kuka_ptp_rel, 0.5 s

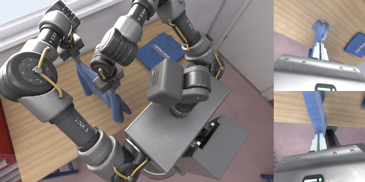R joints 135 -6 -85 108 -69 39 35, 312 81 419, 1 6 -100, 1 -100 -6, 4. L joints 136 3 -124 82 -68 50 -15, 543 87 417, 0 1 -100, 2 -100 -1, 3. Torso joints 765. Base. Camera 39 202 1021, 29 -29 -91, -73 -68 -2

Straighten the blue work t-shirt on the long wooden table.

R: PTP_REL {A1 -2.08, A2 -2.19, A3 -0.40, A4 -5.85, A5 1.84, A6 -4.90, A7 2.54}
R: GRIP(0.0)
L: PTP_REL {A1 0.24, A2 0.05, A3 -4.84, A4 -3.17, A5 1.26, A6 2.37, A7 -9.94}
L: GRIP(5.2)
